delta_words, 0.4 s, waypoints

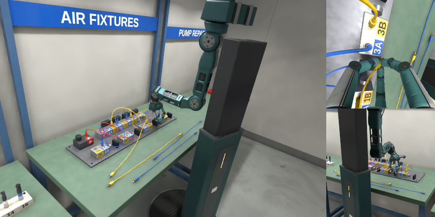R 53 665 1276, 35 93 5, 59 -18 -79, 8, tips 0 -13 153, 8 5 150, -13 7 151. Base. Camera 730, 5 41 91, 99 -12 0

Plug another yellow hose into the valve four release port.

R left 5 down 6 near 1 tipaway 0 close 8t500504498i501501500m501499500 B500500500
